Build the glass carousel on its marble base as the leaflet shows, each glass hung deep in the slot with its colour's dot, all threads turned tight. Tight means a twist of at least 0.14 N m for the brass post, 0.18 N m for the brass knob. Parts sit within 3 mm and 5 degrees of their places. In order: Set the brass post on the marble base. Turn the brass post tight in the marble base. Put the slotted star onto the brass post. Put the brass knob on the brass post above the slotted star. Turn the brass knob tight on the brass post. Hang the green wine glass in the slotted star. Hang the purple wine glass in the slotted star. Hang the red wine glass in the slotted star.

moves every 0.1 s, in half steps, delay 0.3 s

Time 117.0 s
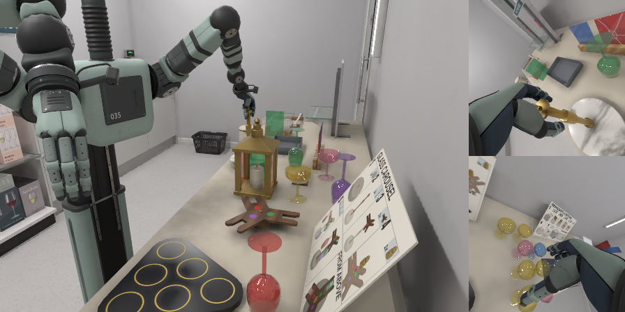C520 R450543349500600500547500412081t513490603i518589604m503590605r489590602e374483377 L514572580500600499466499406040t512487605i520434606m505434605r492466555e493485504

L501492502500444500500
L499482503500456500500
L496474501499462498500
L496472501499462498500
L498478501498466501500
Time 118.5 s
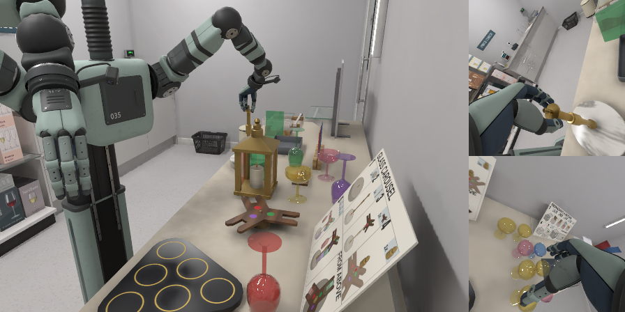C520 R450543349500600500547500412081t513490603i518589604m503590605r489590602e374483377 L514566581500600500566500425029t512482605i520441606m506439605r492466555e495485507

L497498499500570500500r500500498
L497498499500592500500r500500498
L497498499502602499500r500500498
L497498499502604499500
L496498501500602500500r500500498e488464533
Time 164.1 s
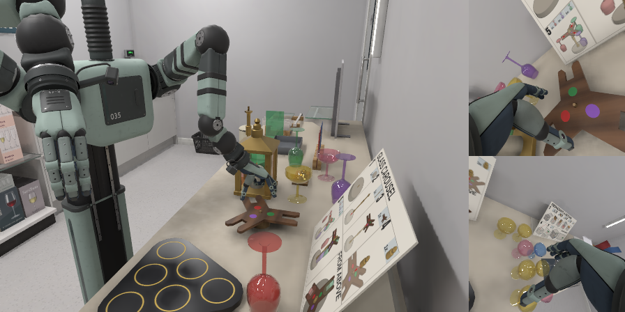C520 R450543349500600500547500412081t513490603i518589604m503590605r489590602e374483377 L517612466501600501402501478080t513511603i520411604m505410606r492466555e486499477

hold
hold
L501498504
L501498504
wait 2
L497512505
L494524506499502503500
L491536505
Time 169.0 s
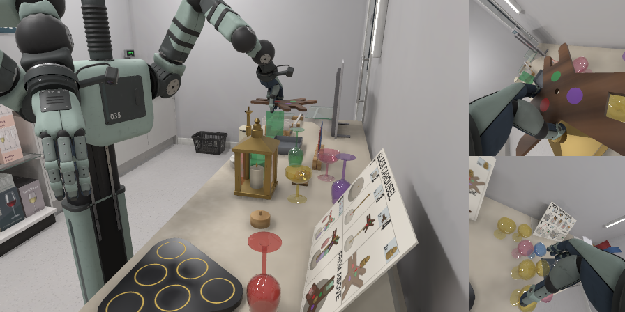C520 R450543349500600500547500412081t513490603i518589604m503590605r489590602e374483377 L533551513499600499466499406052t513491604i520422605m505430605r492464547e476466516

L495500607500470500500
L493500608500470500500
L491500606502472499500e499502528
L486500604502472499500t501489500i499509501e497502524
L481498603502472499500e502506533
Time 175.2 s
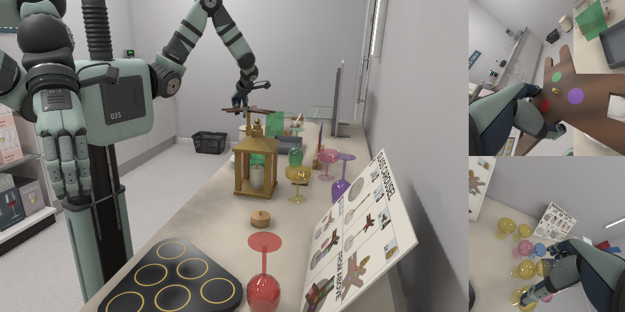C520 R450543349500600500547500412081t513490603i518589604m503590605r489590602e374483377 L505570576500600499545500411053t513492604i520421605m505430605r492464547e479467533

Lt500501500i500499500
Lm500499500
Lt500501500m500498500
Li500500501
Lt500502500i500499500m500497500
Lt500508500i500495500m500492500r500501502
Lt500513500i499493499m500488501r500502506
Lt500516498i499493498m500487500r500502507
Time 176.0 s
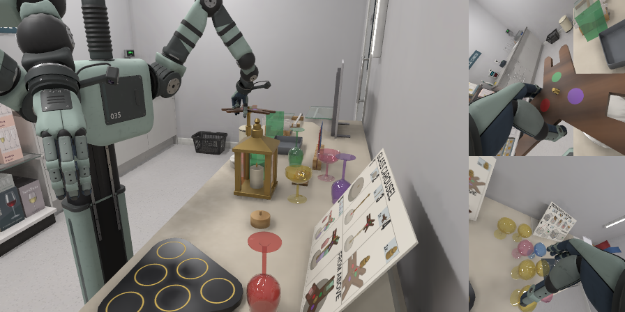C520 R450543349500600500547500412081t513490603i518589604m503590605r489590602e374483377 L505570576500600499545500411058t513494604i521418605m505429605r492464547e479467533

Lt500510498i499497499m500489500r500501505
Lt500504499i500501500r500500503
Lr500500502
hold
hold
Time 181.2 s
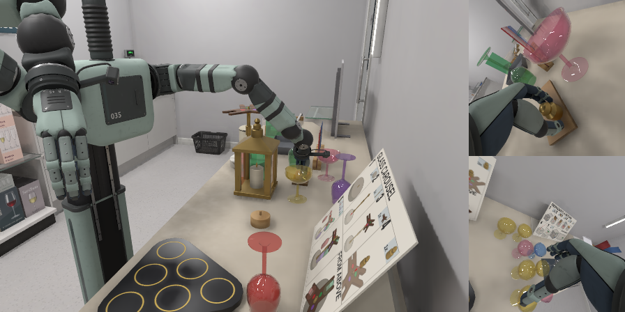C520 R450543349500600500547500412081t513490603i518589604m503590605r489590602e374483377 L566623532500600500482500402033t513484604i520438605m505437605r492466555e508527502

Lt500499500i500501500m500501500
Lt500495499i499502499m500501499
Lt501490498i499504499m500503499r500500498
Lt501488497i499506498m500505498
Lr500500497
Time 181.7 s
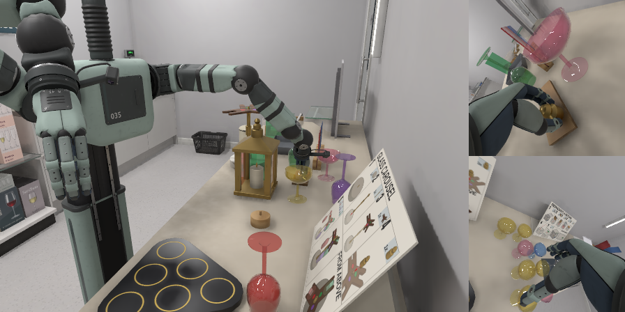C520 R450543349500600500547500412081t513490603i518589604m503590605r489590602e374483377 L566623532500600500482500402025t513481605i520443606m505442606r492466555e508527502

Lt501489497i499507498m500507498
Lm500506498r500500498
Lt500491498i499506499m500505499r500500498
Lr500500498
L499496503i500505499r500500498
L498480501t500492498i500504499r500500498
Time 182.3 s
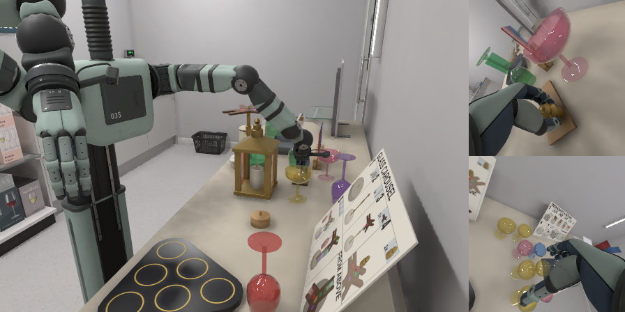C520 R450543349500600500547500412081t513490603i518589604m503590605r489590602e374483377 L566623532500600500482500402022t513479604i520444605m505443605r492466552e508527502

L496462501498502501500r500499498
L491438505500510500500
L485420511500516500500t501491498e484420490
L478406518500522500500t501490498i499505499r500499499
L473402521500524500500t501489498m500505498
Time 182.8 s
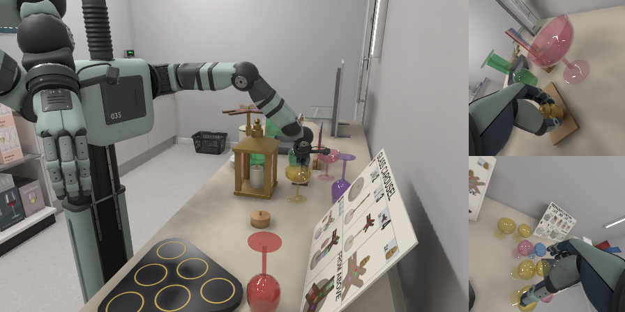C520 R450543349500600500547500412081t513490603i518589604m503590605r489590602e374483377 L566618532500600500480500402023t512479604i520444605m505443605r492466548e507519502

L472402524500524500500t501488498
L471402527500522500500m500506498r500499499
L469402527500522500500t501488497
L467404528501524502500i499506498
L466404530501524502500
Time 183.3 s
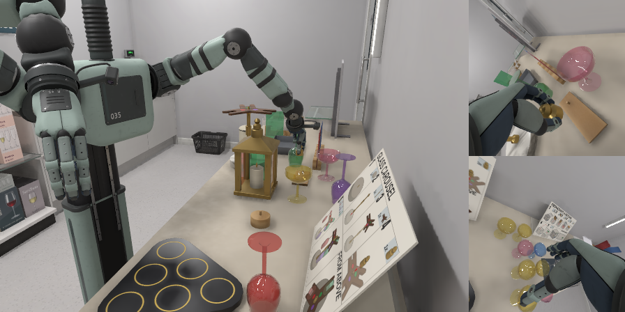C520 R450543349500600500547500412081t513490603i518589604m503590605r489590602e374483377 L561596537501600500462500407022t513479604i520444605m505443605r492465547e501497502

L465406533500524500500
L461408536500524500500
L456412540500524500500e434442522
L450426546500522500500e435450526
L445442550501520502500e439458533
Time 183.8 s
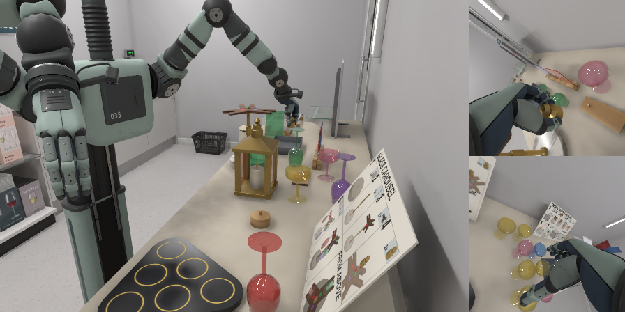C520 R450543349500600500547500412081t513490603i518589604m503590605r489590602e374483377 L552570544501600500443500418022t513479604i520445605m506443605r492464547e486475507

L442464555501520502500e453472524
L439482558500520500500e470484510
L432488562500520500500e477488506
L425486567501522502500e480490511
L424480569501524502500e485492518
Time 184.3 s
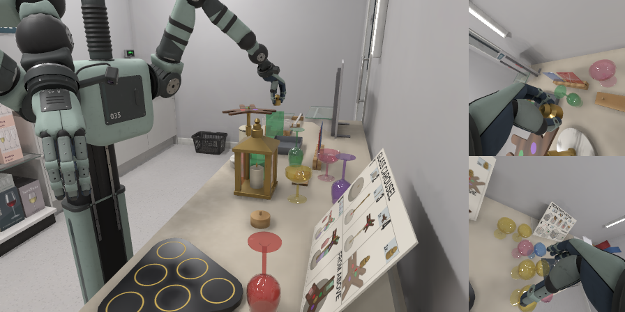C520 R450543349500600500547500412081t513490603i518589604m503590605r489590602e374483377 L539552557500600500427500431022t513479604i520445605m506443605r492464547e469462515

L427480566500522500500e492494521
L437494557500518500500e508500525
L454510545500516500500e521508527
L473522528500512500500e532514521
L487524513501508502500e535516511
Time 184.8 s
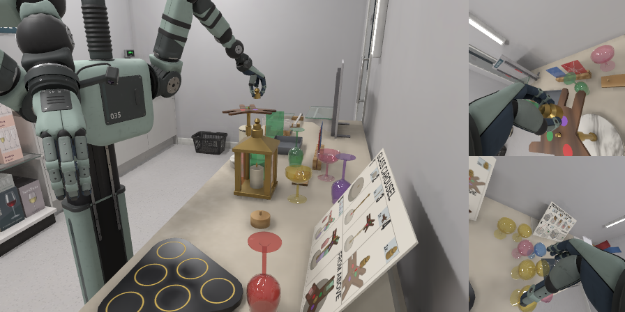C520 R450543349500600500547500412081t513490603i518589604m503590605r489590602e374483377 L519548575500600500414500449022t513479604i520445605m506443605r492464547e464459520

L495516504e525510504
L496504501500500500500e509504501
Lt502488497i499505499m499506498
hold
hold
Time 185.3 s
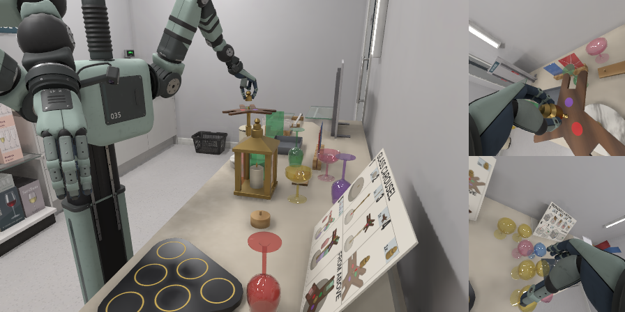C520 R450543349500600500547500412081t513490603i518589604m503590605r489590602e374483377 L514552580500600500410500456022t513479604i520445605m506443605r492464547e470462523

hold
L501500502
hold
hold
hold
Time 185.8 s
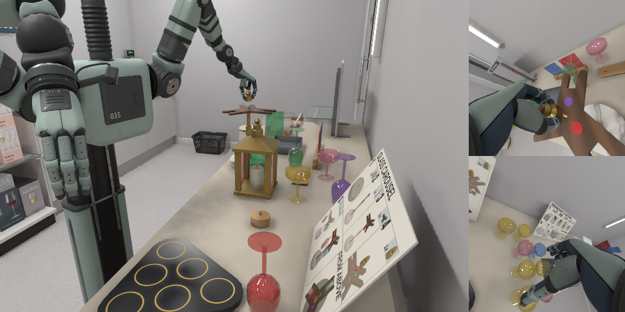C520 R450543349500600500547500412081t513490603i518589604m503590605r489590602e374483377 L514552580500600500410500456022t514479604i520444605m505443605r492464547e470462523

hold
L498504501
L498508501e516508499
L499512503e522512497
L499512503t500489497e520512498
L498510501e516510499
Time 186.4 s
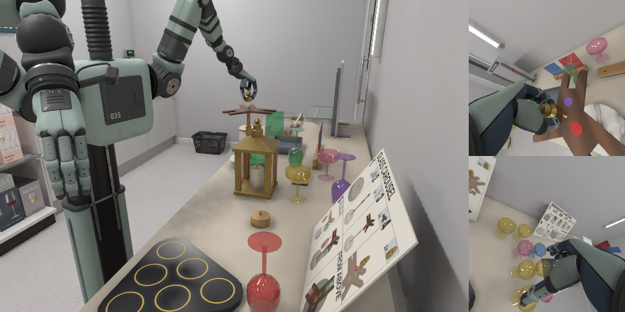C520 R450543349500600500547500412081t513490603i518589604m503590605r489590602e374483377 L514553580500600500410500456022t514479604i520444605m505443605r492464547e472462524

L496508501e513508502
L496510501
L496510501
L498506501
L498504501
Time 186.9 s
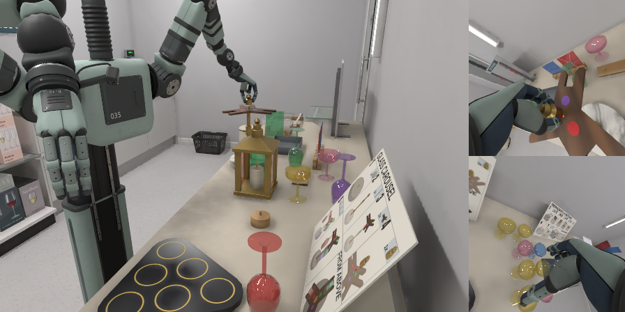C520 R450543349500600500547500412081t513490603i518589604m503590605r489590602e374483377 L514556580500600500410500456022t513479604i520444605m505443605r492464547e475464524

L498504501
hold
L498502501
L498504501
L496504501
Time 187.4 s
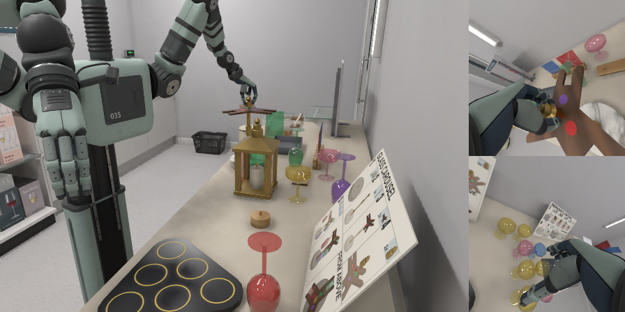C520 R450543349500600500547500412081t513490603i518589604m503590605r489590602e374483377 L514558580500600500410500456022t513479604i520444605m505443605r492464547e476465525

L498504501
L498502501
L498502501t499489498
L498504501
hold
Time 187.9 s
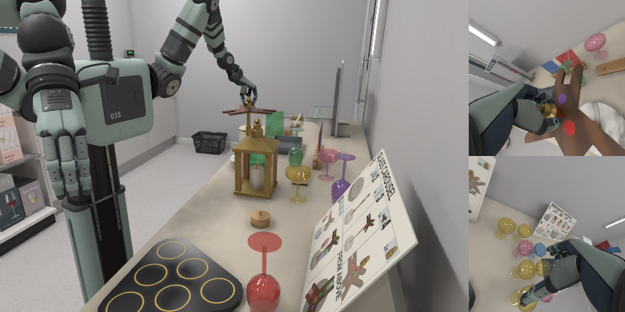C520 R450543349500600500547500412081t513490603i518589604m503590605r489590602e374483377 L514559580500600500410500456022t513478604i520444605m505443605r492464547e477465525

L498498501
hold
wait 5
L496500501500510500500
L498500501500524500500
L498502501500548500500
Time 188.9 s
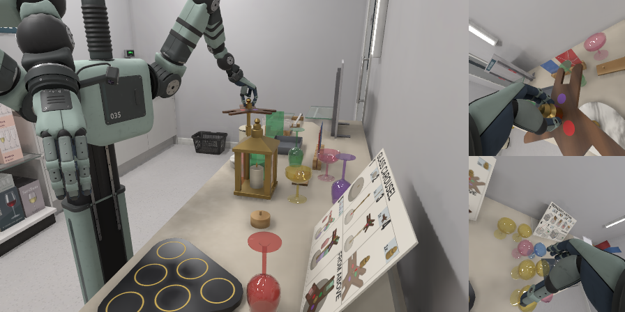C520 R450543349500600500547500412081t513490603i518589604m503590605r489590602e374483377 L514560580500600500410500456022t512479605i520444605m505443605r492464547e477466526

L498502501500574500500
L498502501499590498500
L498502501499594498500
L498502501500594500500
L500502500500594500500
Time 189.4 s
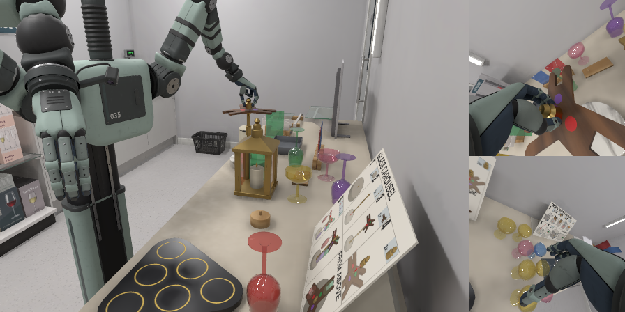C520 R450543349500600500547500412081t513490603i518589604m503590605r489590602e374483377 L514560580500600500401500489022t512478605i520445605m504443605r492464547e474465538

L500500500500594500500
L500500500500594500500
L500502500500594500500
L499500498499592498500
L501500497499582498500
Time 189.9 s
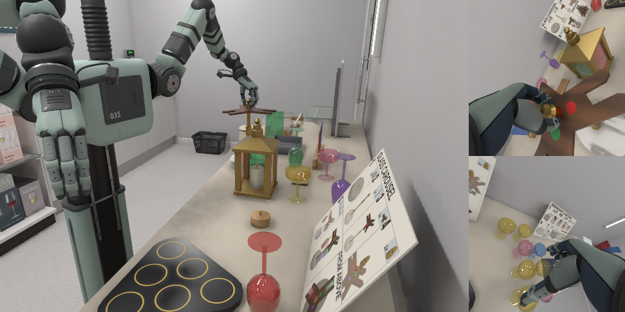C520 R450543349500600500547500412081t513490603i518589604m503590605r489590602e374483377 L513559580500600500434500575022t512479605i520445605m504444605r492464547e472474563

L501500497500566500500
L501500497500542500500
hold
hold
L497498499500500500500
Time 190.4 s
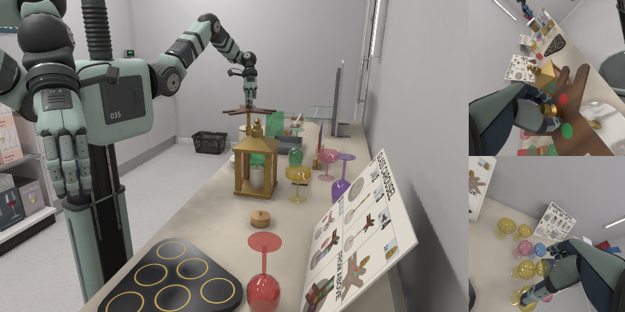C520 R450543349500600500547500412081t513490603i518589604m503590605r489590602e374483377 L513559581500600500502500600022t513479605i520445605m505444605r492464547e476485572

hold
hold
hold
hold
L497498499500500500500
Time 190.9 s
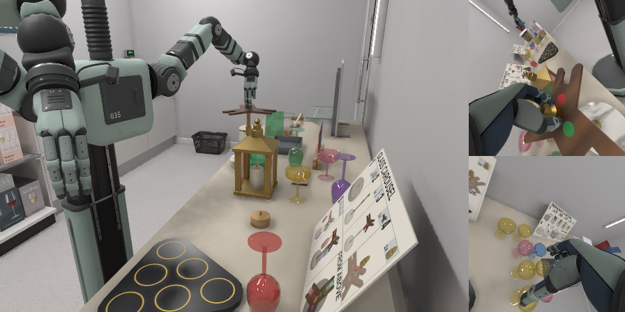C520 R450543349500600500547500412081t513490603i518589604m503590605r489590602e374483377 L513559581501600500506500600022t513479605i520445605m505444605r492464547e476486573

hold
Lt498488496m501504498
hold
Lt499493498i500502499m500503499
L501500496500504500500t500499500i500501500m499501500
L503502495t501501501i500499500m499500500
L503500497500498500500m500499500
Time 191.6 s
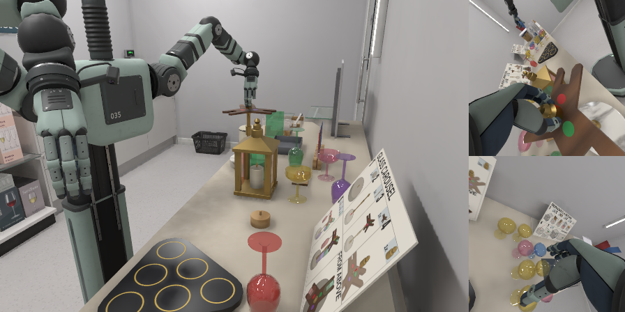C520 R450543349500600500547500412081t513490603i518589604m503590605r489590602e374483377 L513559581500600500506500600022t513479604i520445605m505443605r492464547e476486573

L502500499500486500500t499500500i500499500
L500498500500468500500t499500500i500499500m500498500
L496498499500446500500t499503499i500496500m500496500
L496498499500420500500t499504499i499493500m500495500r500501503
L494498502500404500500t499503499i499494500r500502505
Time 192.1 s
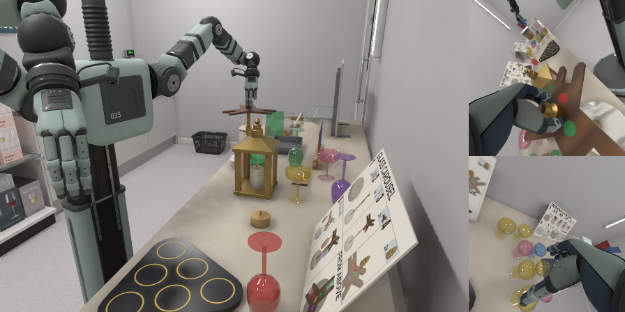C520 R450543349500600500547500412081t513490603i518589604m503590605r489590602e374483377 L514560581500600500496500600027t514482605i520443605m505443605r492464547e476484571

L494498502500398500500t499500500i500497500r500502506e493452439
L494498502500396500500r500501505e512462427
L496496501502396499500r500500504e528472413
L498496501502398499500t500499500m501500500r500500503e534480405
L500498500499398498500
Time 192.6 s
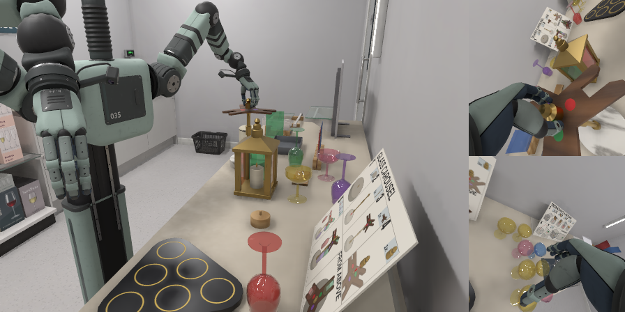C520 R450543349500600500547500412081t513490603i518589604m503590605r489590602e374483377 L514560581500600499421500562035t512485604i520437605m505438605r492466553e475473557

L498498501499398498500
L496496501500398500500e532508374
L496496501500398500500e532524361
L500498500499398498500
L502498499499396498500
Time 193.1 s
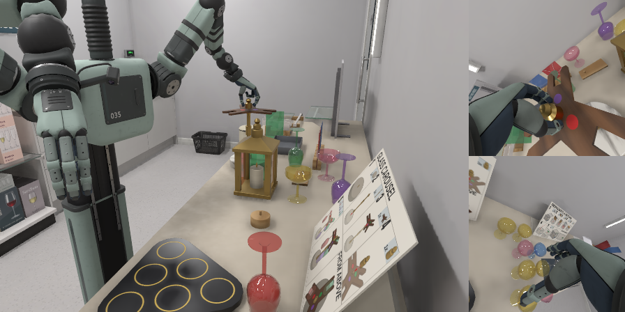C520 R450543349500600500547500412081t513490603i518589604m503590605r489590602e374483377 L514560581500600500405500470034t512484605i520437605m506438605r492466555e483469528

L500498500500396500500
L501498502499396498500
L499498503499396498500
L499500504499396498500e518538477
L499500504499396498500
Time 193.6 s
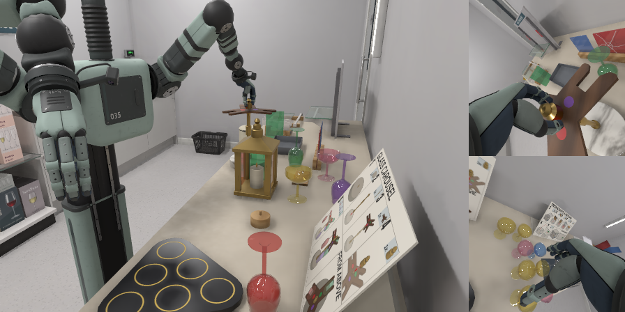C520 R450543349500600500547500412081t513490603i518589604m503590605r489590602e374483377 L514560580500600500469500405034t512484604i520437605m506438605r492466555e489484497

L499502503497398499500
L499500503498408501500
L499500503498424501500t500497500i500503500m500502500
L498500501500446500500t500494500i500507500m500506500
L496500499500466500500t500491500i500510500m500509500
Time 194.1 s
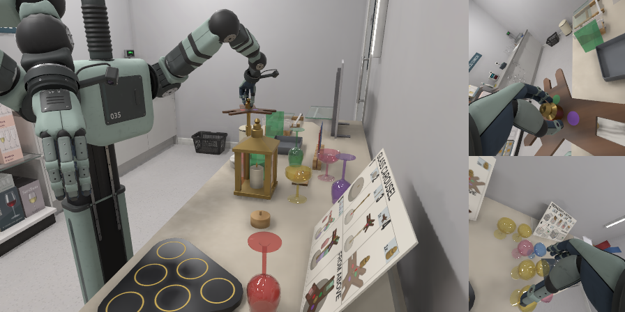C520 R450543349500600500547500412081t513490603i518589604m503590605r489590602e374483377 L514560580500600500558500419034t512484604i520437605m506438605r492466555e494487501

L497498499500484500500t500489500i500511500m500508500
Lt500498499i499500499m499501499
Lt501493498i499501499m499502498r500500498
Lt502488496i498503498m499505497
L498498501500510500500t501490497i499506498r500500497
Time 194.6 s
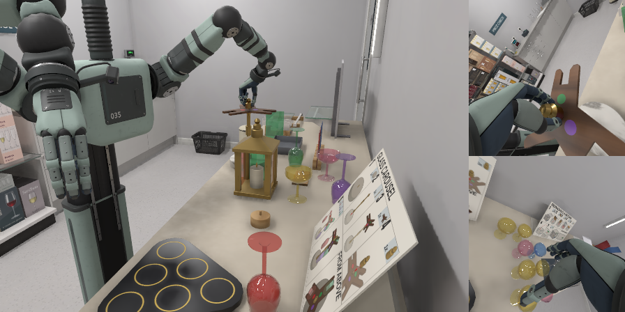C520 R450543349500600500547500412081t513490603i518589604m503590605r489590602e374483377 L514559581500600500579500439024t512479605i521444606m506442606r492466555e495484509

L496498501500534500500t501493498m500507498e499518460
L496496499500562500500r500500498
L497496497502586499500m500505499r500500498
L497496499502602499500t499491498r500500498
L496494499500608500500t499490498i499506499m500506498r500500498e481502462
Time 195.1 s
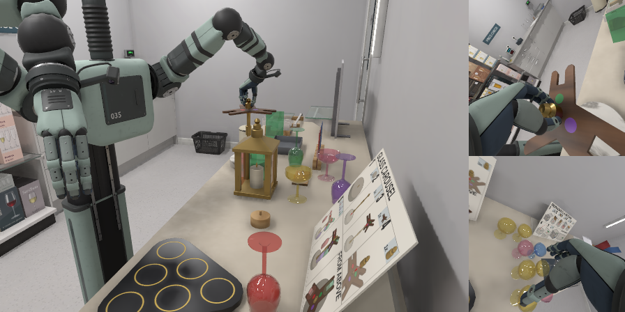C520 R450543349500600500547500412081t513490603i518589604m503590605r489590602e374483377 L514560581500600500567500426023t513478604i520443605m505442605r492466552e495486505

L496496501500608500500t499489498i499507499m500507498r500500498
L496496501502608499500t499489497r500500498
L494496502502606499500r500499498
L494496502502604499500
L494498502500604500500
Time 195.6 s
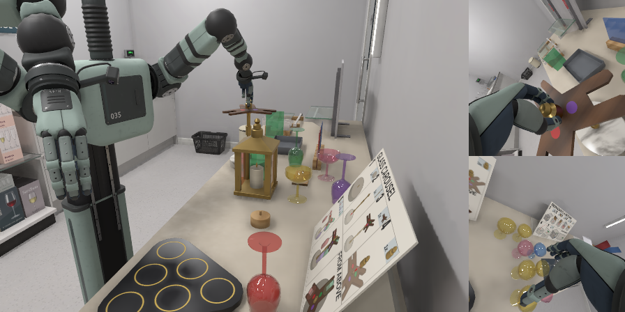C520 R450543349500600500547500412081t513490603i518589604m503590605r489590602e374483377 L514560580500600499469499405023t513478604i520443605m505442605r492466549e490485496

L494498502500604500500e465442642
L495498504500608500500t499489497r499499499
L496500501502608499500
L496500501502610499500
L498500501501610502500
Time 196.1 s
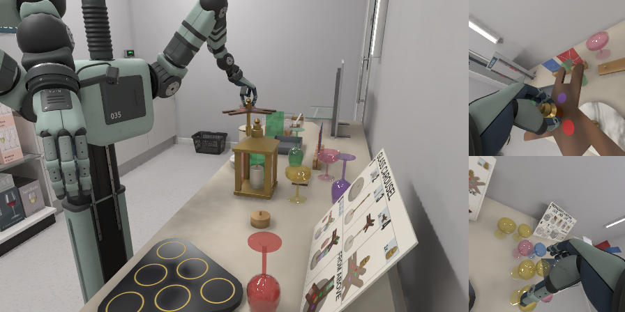C520 R450543349500600500547500412081t513490603i518589604m503590605r489590602e374483377 L514560580500600499404500472022t513478604i520443605m505442605r492465548e481468530

L498500501501608502500
L498500501500608500500
L498500501500608500500e494542578
L498500501500608500500e485542575
L499498498500602500500t499492498i500504499m500504499
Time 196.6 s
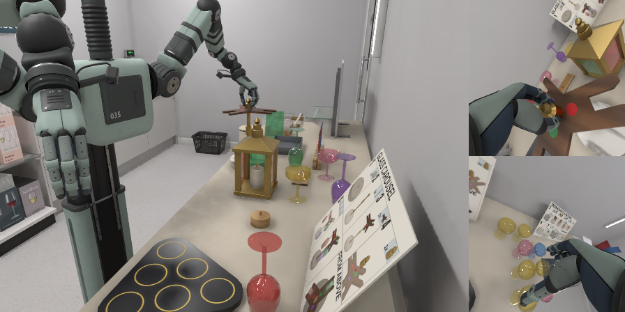C520 R450543349500600500547500412081t513490603i518589604m503590605r489590602e374483377 L513560581501600500425500566022t513478604i520444605m505443605r491464547e477474557

L499498498500584500500t500498500i500501500m500501500
L499500498500554500500t500501500i500499500m500499500
L499498498500506500500
L497498499500460500500i500499500m500498500
L495498497500424500500t499500500i500499500
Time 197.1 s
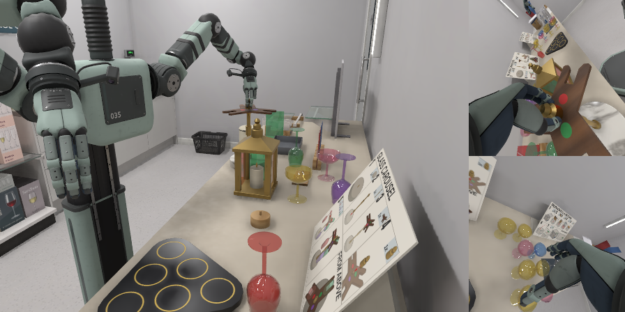C520 R450543349500600500547500412081t513490603i518589604m503590605r489590602e374483377 L514560581501600500497500600024t514479605i520443605m505442605r491464547e476485572

L494498500501404502500t500503500i499496500m500496500e483444449
L494496500501396502500t500504500i499496500e490448438
L494496500500396500500i500497500m500497500e513462424
L496498499500398500500t500501500i500498500r500501503e530474412
L500498500502398499500r500501504e534482406
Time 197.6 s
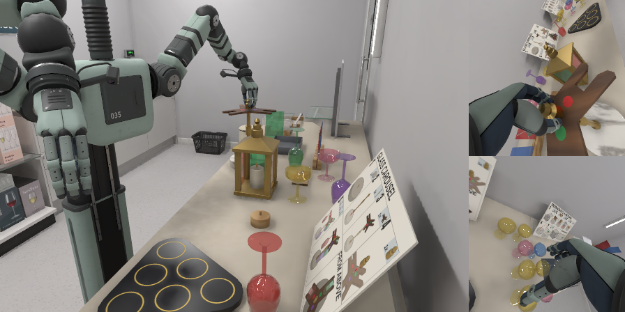C520 R450543349500600500547500412081t513490603i518589604m503590605r489590602e374483377 L513560581500600500443500582029t513482605i520440606m505439605r491464547e474477565

L500498500502398499500r501501504
L498498501499398498500r501501505e527492390
L496496499499398498500
L498496501500398500500r500501504e529520364
L500496500500398500500
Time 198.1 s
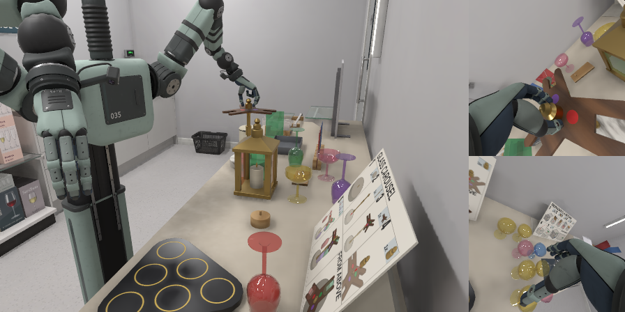C520 R450543349500600500547500412081t513490603i518589604m503590605r489590602e374483377 L514560580500600500400500500034t513484604i520437606m505437605r491465551e480469541

L502498499499396498500
L502498499499396498500
L501498502499398498500
L501498502499396498500e516558440
L501500504499396498500
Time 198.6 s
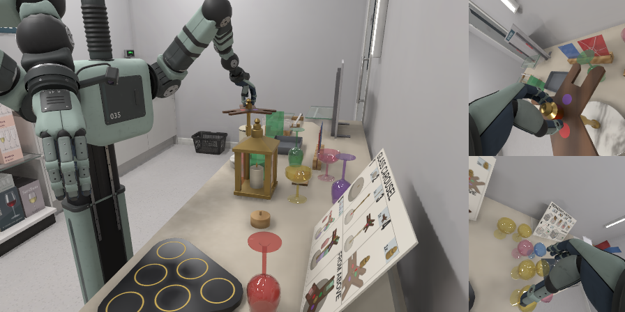C520 R450543349500600500547500412081t513490603i518589604m503590605r489590602e374483377 L513560580500600500451500413034t513484605i520437606m505437605r492466555e488480501

L501502504499396498500
L499502504497398499500
L499500503498408501500
L499500503498424501500t500497500i500503500m500503500
L497500503500444500500t500494500i500507500m500506500
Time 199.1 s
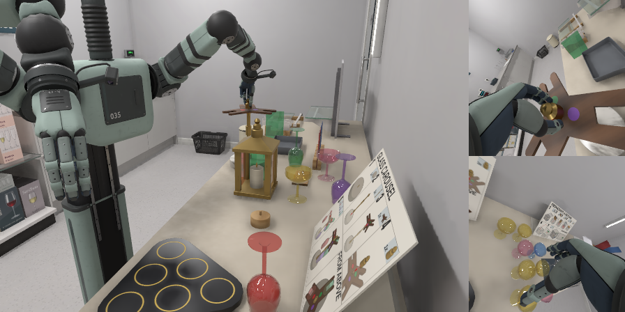C520 R450543349500600500547500412081t513490603i518589604m503590605r489590602e374483377 L514560580501600500543500410034t513484605i520437606m505437605r492466556e493488497

L494500502500464500500t500491500i500510500m500509500
L496500499500482500500t500490500i500509500m500511500
Lt500497499i500501499m500501499
Lt501491497i499502498m500502497r500500498
Lt502487496i499504498m500504497
